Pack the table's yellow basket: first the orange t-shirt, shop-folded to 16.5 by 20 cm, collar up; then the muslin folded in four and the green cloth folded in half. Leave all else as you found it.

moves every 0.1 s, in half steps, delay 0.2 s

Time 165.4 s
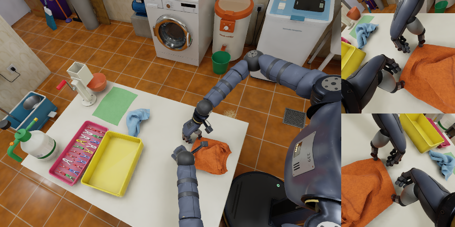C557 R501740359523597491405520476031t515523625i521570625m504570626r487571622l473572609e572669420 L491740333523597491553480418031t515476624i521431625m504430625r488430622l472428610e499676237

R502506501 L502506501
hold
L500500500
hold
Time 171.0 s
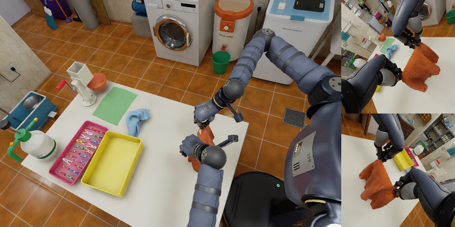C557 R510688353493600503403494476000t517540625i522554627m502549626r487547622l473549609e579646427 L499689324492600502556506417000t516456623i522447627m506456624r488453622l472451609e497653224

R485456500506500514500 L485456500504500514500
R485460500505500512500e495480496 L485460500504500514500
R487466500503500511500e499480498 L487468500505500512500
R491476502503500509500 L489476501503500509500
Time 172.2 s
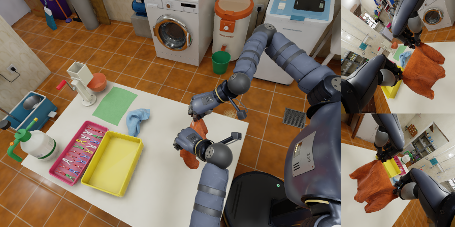C557 R504674353476597510405479475000t517540625i522554627m502549626r487547622l473549609e578640426 L493674324476597509553521418000t516456623i522447627m506456624r488453622l472451609e497647223

hold
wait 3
B500500499
B500500496
B500500489
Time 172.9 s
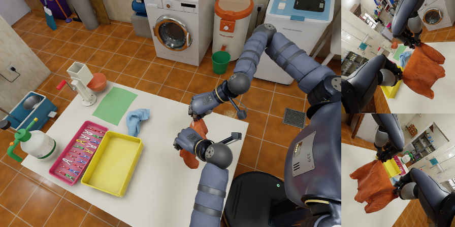C557 R504674353476597510405479475000t517540625i522554627m502549626r487547622l473549609e578640426 L493674325476597509553521418000t516456623i522447627m506456624r488453622l472451609e497647223

B500500482
R501500502 B500500476
R503500505 L501500502 B500500470
B500500464
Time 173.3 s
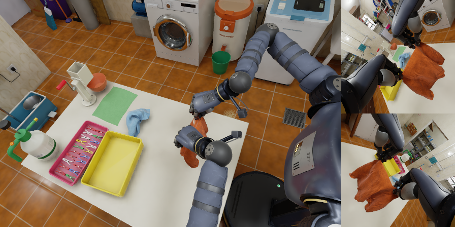C557 R507674357477597511405479479000t517540625i522554627m502549626r487547622l473549609e584640427 L494674329476597510550521416000t516456623i522447627m506456624r488453622l472451609e494647228

B500500459
B500500454
B500500448
B500500443
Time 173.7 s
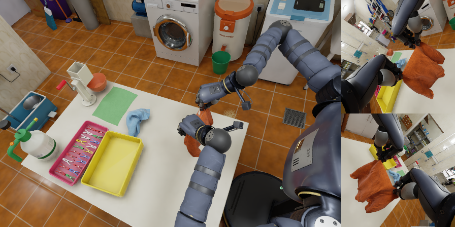C557 R514674369478597513403479490000t517540625i522554627m502549626r487547622l473549609e600641430 L499674342478597512541521411000t516456623i522447627m506456624r488453622l472451609e487647243

B500500438
L502498501 B500500434
L502498501 B500500430
L502500501 B500500427
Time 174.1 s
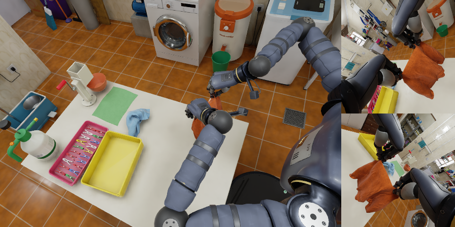C557 R529674385481597517402479507000t517540625i522554627m502548626r487547622l473549609e625641430 L509674361480597516525521405000t516456623i522447627m506456624r488453622l472451609e480647267

B500500424
R502500501 B500500421
B500500418
B500500416
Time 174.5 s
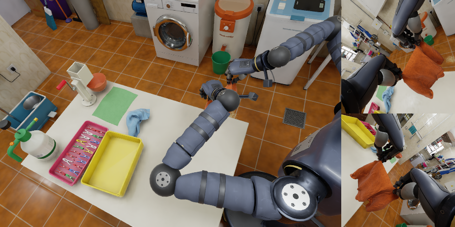C557 R551674401485597521406479528000t517540625i522555627m502548626r487547622l473549609e656641423 L527674383484597520503521402000t515455623i522447626m506456624r488453622l472451609e477647298

R502498499 B500500415
R502498499 B500500415
B500500414
B500500414
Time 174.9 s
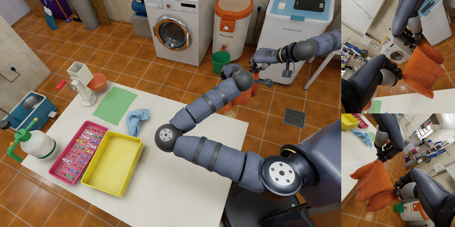C557 R580674413490597524416479551000t517541625i522555627m502548626r487547622l473549609e687641408 L551674402490597523478521405000t515455623i522447626m506455624r488453622l472451609e483647332

Lt504470483 B500500414
B500500415
B500500416
B500500419
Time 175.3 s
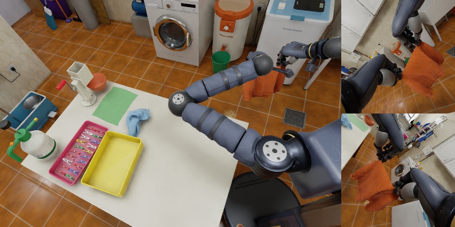C557 R611674418497597525432479570000t517541625i522555627m502548626r487547622l473549609e714641386 L581674414496597525455521413000t515455623i522447626m506456624r488453622l472451609e496647364

B500500421
B500500424
B500500427
B500500431
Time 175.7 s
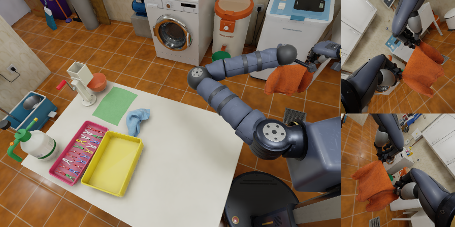C557 R641674415503597525451479585000t517541625i522555627m503548626r487547622l473549609e732641359 L611674418502597525435521427000t515455623i522447626m506455624r488453622l472451609e516647390

B500500435
B500500440
B500500444
B500500449
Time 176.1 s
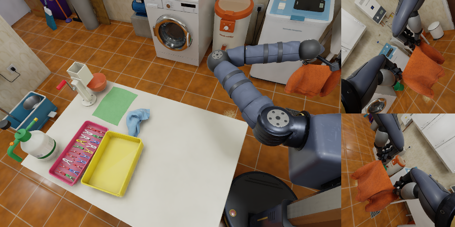C557 R665674406508597524469479593000t517541625i522555627m503548626r487547622l473549609e743641334 L636674416507597525422521441000t515455623i522447626m506455624r488453622l472451609e537647407

B500500454
R498500499 B500500460
B500500466
R498500501 L496498501 B500500472
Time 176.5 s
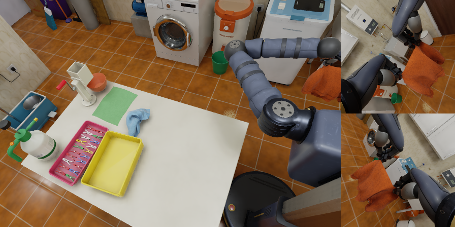C557 R681674397512597523483479596000t517541625i522555627m503547626r487547622l473549609e747641316 L653674411511597523414521454000t515455623i522447626m506455624r488453622l472451609e553647416

B500500478
L498500501 B500500484
L498500501 B500500490
B501500497
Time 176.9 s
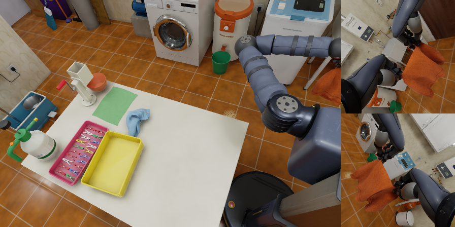C557 R689674392513597522491479597000t517541625i522555627m503547626r487547622l473549609e748641307 L662674407512597522410521461000t515455623i522447626m506455624r488453622l472451609e562647420

B506500502
B515500505
R501500504 B526500508
B536500511
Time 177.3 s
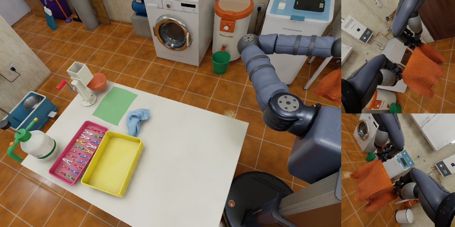C557 R690674392514597522492479597000t517541625i522555627m503547626r487547622l473549609e750641309 L664674408513597522410521461000t515455623i522447626m506455624r488453622l472451609e563647423

B545500513
B552501515
B558501517
B563501518
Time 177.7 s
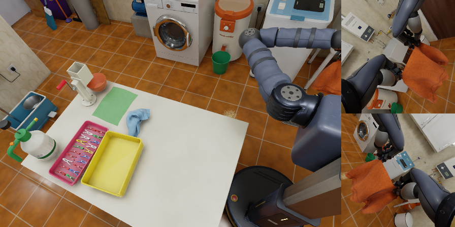C557 R696674409513597522489479597000t517541625i522555627m503547626r487547622l473549609e758641330 L669674424512597523411521459000t515455623i522447626m506455624r488453622l472451609e568647437

B567501518
B568501519
B567501518
B566501518
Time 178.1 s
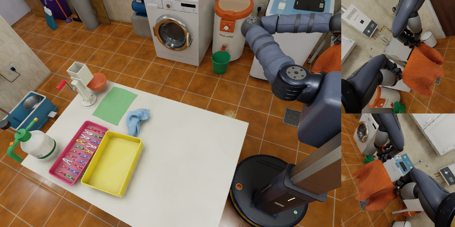C557 R703674437512597523483479596000t517541625i522555627m503547626r487547622l473549609e770641362 L675674451511597523414521454000t515455623i522447626m506455624r488453622l472451609e574647458

B563501518
B557501516
B550501514
B543501511
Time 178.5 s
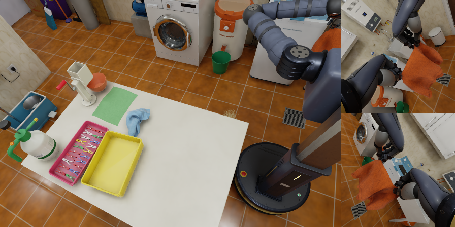C557 R709674467510597523478479595000t517541625i522555627m503547626r487547622l473549609e780641394 L681674479509597524416521449000t515455623i522447626m506455624r488453622l472451609e579647480

B534500509
B524500506
B514500504
B506500503
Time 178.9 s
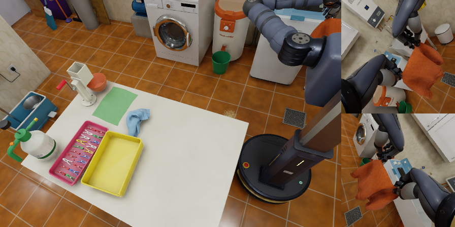C557 R712674485510597523475480595000t517541625i522555627m503547626r487547622l473549609e784641412 L683675496509597524418520447000t515455623i522447626m506455624r488453622l472451609e582647492

B503500505
B506500511
B511500519
B516501526
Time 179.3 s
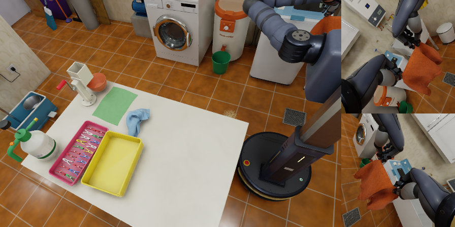C557 R711674487509597524474479594000t517541625i522555627m503547626r487547622l473549609e785641417 L682674498508597524419521445000t515455623i522447626m506455624r488453622l472451609e580647493

R500504508 B520501533
R499502504500498500500 L497502503 B524501538
B527501543
R498498499 B531502549
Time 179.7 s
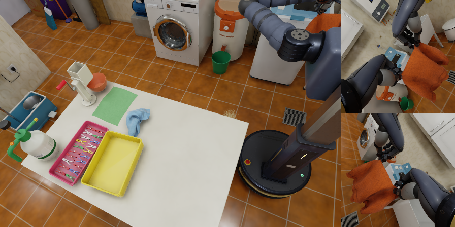C557 R704674499507597525466479592000t517541625i522555627m503547626r487547622l473549609e783641437 L675674508506597525424521439000t515455623i522447626m506455624r488453622l472451609e572647493

L498500501 B535502555
B538502560
B540503564
B543503570
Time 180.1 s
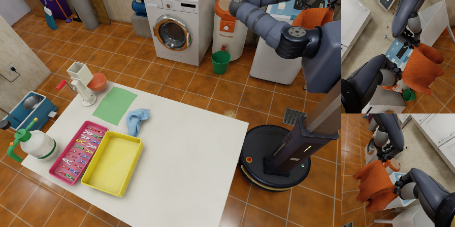C557 R689674519503597526452479585000t517541625i522555627m503547626r487547622l473549609e776641471 L658674522502597526434521428000t515455623i522447626m506455624r488453622l472451609e558647492

B545503572
B547503575
B549504579
B551504582
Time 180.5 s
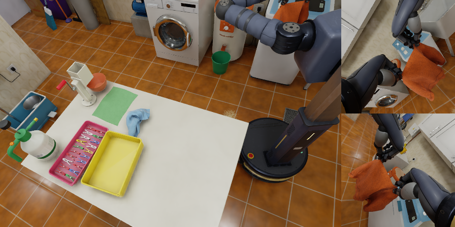C557 R663674541497597526435479573000t517541625i522555627m503547626r487547622l473549609e758641514 L632674538497597525451521415000t516455623i522447626m506456624r488453622l472451609e541647488

B551504583
R496500499 L494500498 B552505583
Li496524489 B553505584
B553505583
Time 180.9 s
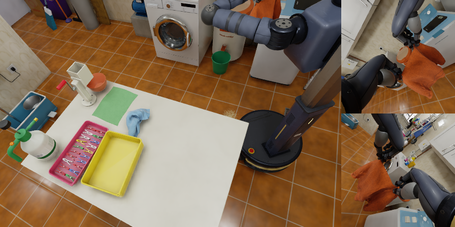C557 R627674560491597524419479554000t517541625i522555627m503547626r487547622l473549609e725641558 L598674550491597524473520406000t516455623i522447627m506455624r488453622l472451609e522647477

B552505582
B551505581
B550504579
B548504577
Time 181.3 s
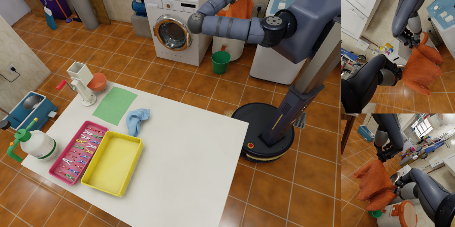C557 R587674570485597521407479532000t517541625i522555627m503547626r487547622l473549609e683641592 L561674552485597521499521402000t516454623i523446627m506456624r488453622l472451609e507647462

B547504576
B545504573
L501500498 B543504568
B540504563
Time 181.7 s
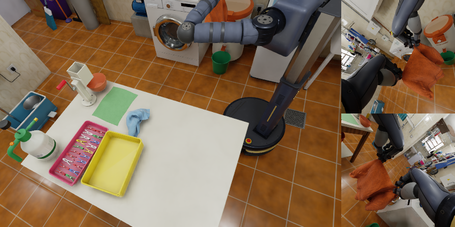C557 R549674569481597517403479509000t517541625i522555627m503547626r487547622l473549609e637641613 L528674545481597516522521405000t516454623i523446627m506456624r488453622l472451609e496647446

B537503557
R504498499 B534503550
B531502545
B527502539
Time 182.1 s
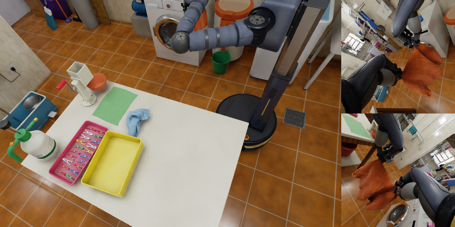C557 R518674561478597513403479490000t517541625i522555627m503547626r487547622l473549609e598641622 L502675534478597512540521411000t516454623i523446627m506456624r488453622l472451609e491647431

L502498501 B523502532
B519501526
B515501520
R506498502 B511501515
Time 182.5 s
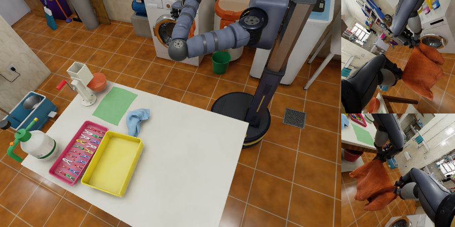C557 R499674553476597510405479477000t517542625i522555627m503547626r487547622l473549609e573641623 L487674524476597509551521417000t516454623i523446627m506456624r488453622l472451609e489647422

L504498501 B507501510
R504498501 B503501505
B506501502
B516501502
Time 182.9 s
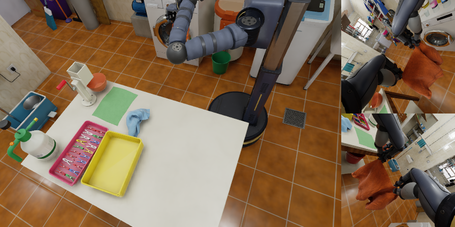C557 R493674550476597509406479474000t517542625i522555627m503547626r487547622l473549609e566641624 L482674522476597509554521419000t516454623i523446627m506456624r488453622l472451609e487647420

B529501499
B540500493
B550500490
B557499490
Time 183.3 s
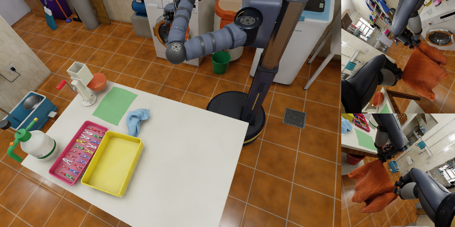C557 R485673550475596509407478471000t517542625i522555627m503547626r487547622l473549609e553641627 L475673521475596508556521420000t516454623i523446627m506456624r488453622l472451609e478647421

B562499490
B564499491
B563498493
B560498493
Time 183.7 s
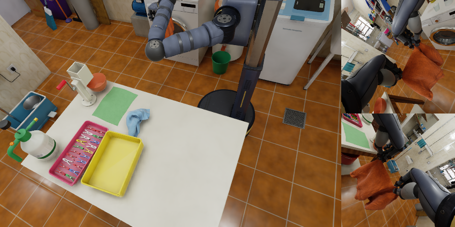C557 R461674560476597509406479472000t517542625i522555627m503547626r487547622l473549609e529641636 L450674531476597508555521419000t516454623i523446627m506456624r488453622l472451609e453647431

B555498495
B547498497
B536498498
B524498500
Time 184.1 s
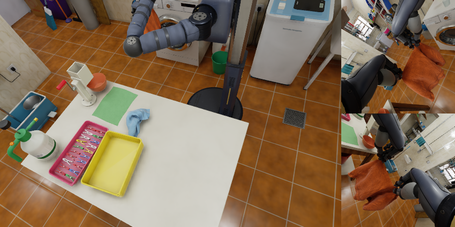C557 R437674570476597509406479473000t517542625i522555627m503547626r487547622l473549609e508641644 L426675541476597508555520419000t516454623i523446627m506456624r488453622l472451609e430647440

B512498502
B503498505
B501498510
B502498517
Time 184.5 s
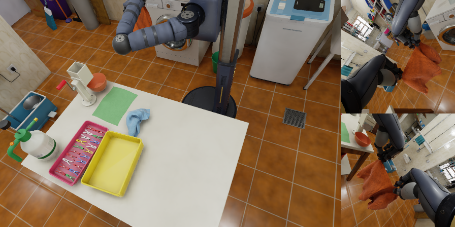C557 R429674574476597509406479474000t517542625i522555627m503547626r487547622l473549609e502641647 L418675545476597508554520418000t516454623i523446627m506456624r488453622l472451609e424647443

B505498525
B506498533
B508499540
R499500498 L499500496 B508499546
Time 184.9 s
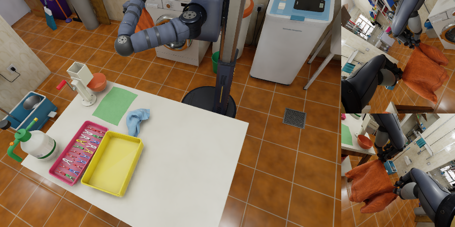C557 R426674568475597508407479469000t517542625i522555627m503547626r487547622l473549609e492641645 L416674539475597507558521421000t516454623i523446627m506456624r488453622l472451609e427647436

B510499551
B511499557
B512499564
R498500499 B513499571
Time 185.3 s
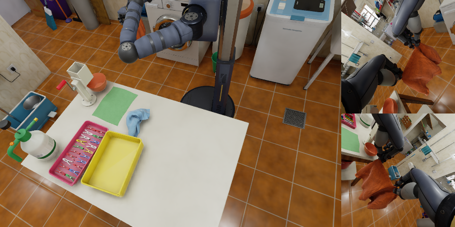C557 R416674553474597504412479457000t517542625i522555627m503547626r487547622l473549609e470641638 L410674523475597504568521430000t516454623i523446627m506456624r488453622l472451609e436647422

B514499576
L501500496 B515500581
B515500585
B516500587
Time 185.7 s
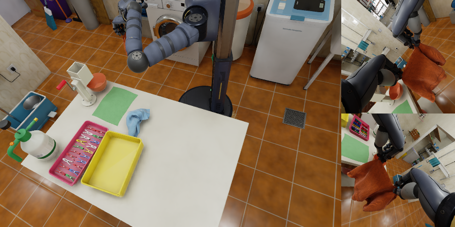C557 R405674530474597499423479440000t517542625i522555627m503547626r487547622l473549609e441641623 L406674499475597499581521445000t516454623i523446627m506456624r488453622l472451609e452647404

B517500589
B517500592
R501500498 B517500595
L503498497 B517501594
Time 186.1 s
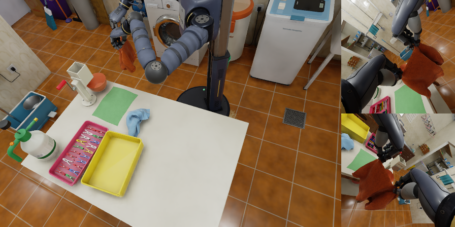C557 R399674499475597493439479424000t517542625i522555627m503547626r487547622l473549609e412641598 L407674470476597493592521466000t516453623i523446627m506456624r488453622l472451609e475647388

B518501593
B517501592
B517501590
B516501587
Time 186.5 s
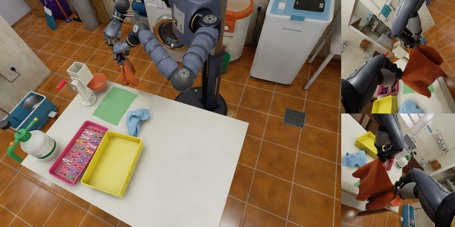C557 R401674466478597487460479411000t516542625i522555627m503547626r487547622l473549609e388641564 L417674439478597487597521490000t516453623i523446627m506456624r488453622l472451609e502647378

R501498502 B516501583
L502500501 B515500579
B514500573
L499500502 B513500568
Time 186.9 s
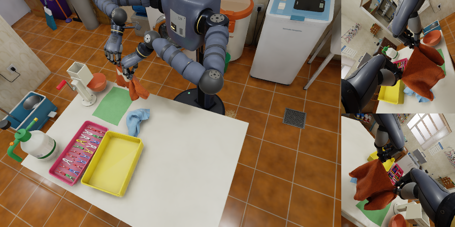C557 R411674437481597482483479404000t516542625i522555627m503547626r487547622l473549609e375641531 L432674414482597482597521513000t516453623i523446627m506456624r488453622l472451609e529647375

B512500563
R499500504 B511500557
B509500549
B508500541
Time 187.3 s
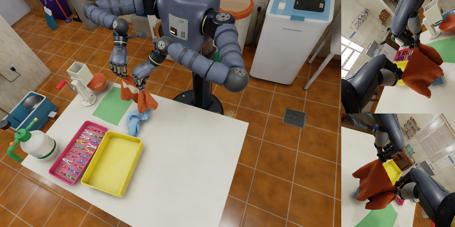C557 R422674416485597479501479402000t516542625i522555627m503547626r487547622l473549609e370641503 L447674398485597479593521531000t516453623i523446627m506456624r488453622l472451609e549647377

B507500533
L499498504 B506500526
B504500518
R497498503 L498500501 B502500509
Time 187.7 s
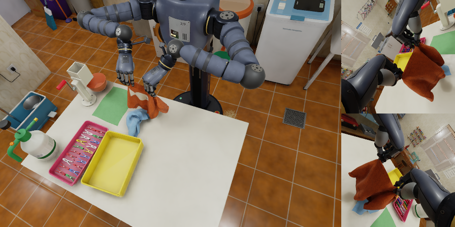C557 R431674405487597478511479403000t516542625i522555627m503547626r487547622l473549609e370641487 L458674390488597478589521541000t516453623i523446627m506456624r488453622l472451609e560647380

R497498503
hold
hold
hold
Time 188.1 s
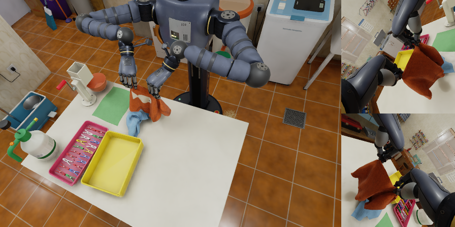C557 R433674402488597477514479403000t516542625i522555627m503547626r487547622l473549609e370641484 L461674388488597477588521543000t516453623i523446627m506456624r488453622l472451609e562647380

hold
hold
hold
hold
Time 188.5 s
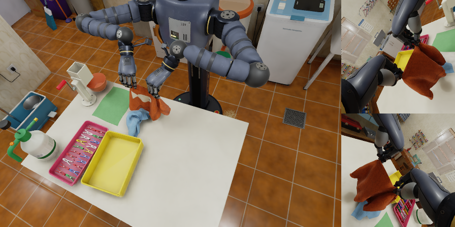C557 R433674403488597477514479403000t516542625i522555627m503547626r487547622l473549609e370641485 L460674388488597477588521543000t516453623i523446627m506456624r488453622l472451609e561647380

hold
L500500500
hold
hold
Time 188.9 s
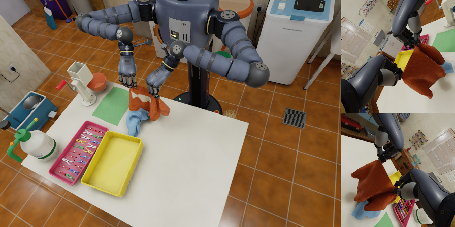C557 R433674403488597477514479403000t516542625i522555627m503547626r487547622l473549609e370641485 L460674388488597477588521543000t516453623i523446627m506456624r488453622l472451609e561647380

hold
hold
hold
hold
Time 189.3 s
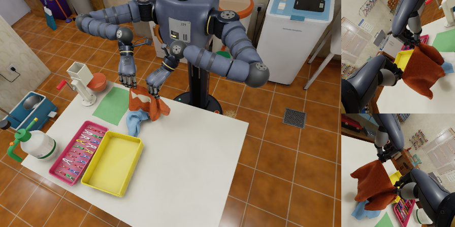C557 R433674403488597477514479403000t516542625i522554627m503547626r487547622l473549609e370641485 L460674388488597477588521543000t516453623i523446627m506456624r488453622l472451609e561647380

hold
hold
B506500502
B518500506
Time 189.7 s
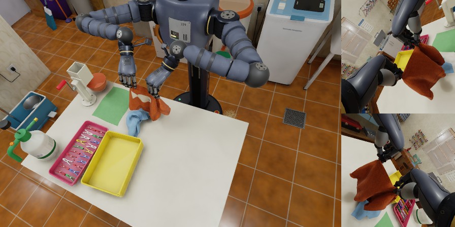C557 R433674403488597477514479403000t516542625i522554627m503547626r487547622l473549609e370641485 L460674388488597477588521543000t516453623i523446627m506456624r488453622l472451609e561647380

B529500512
B529501516
B518501514
hold
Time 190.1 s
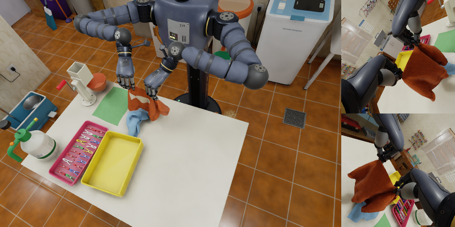C557 R430674396488596477515478403000t516542625i522554627m503547626r487547622l473549609e365641474 L457674381489597477587521544000t516453623i523446627m506456624r488453622l472451609e558647372

hold
hold
hold
hold
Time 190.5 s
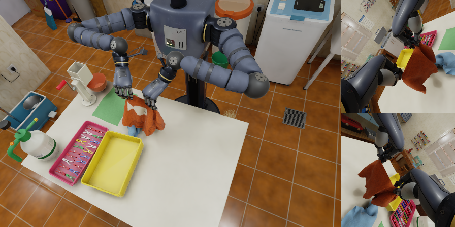C557 R431674390489597477517479404000t516542625i522554627m503547626r487547622l473549609e365641471 L458675376489597477586521546000t516453623i523446627m506456624r488453622l472451609e560647372

hold
hold
hold
hold
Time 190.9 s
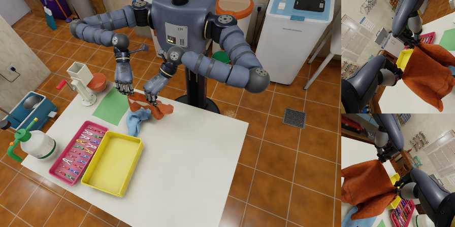C557 R430675390489597477516479404000t516542625i522554627m503547626r487547622l473549609e365641471 L457675376489597477587520546000t516453623i523446627m506456624r488453622l472451609e559647372

B500500500
hold
L498504493
R499502496
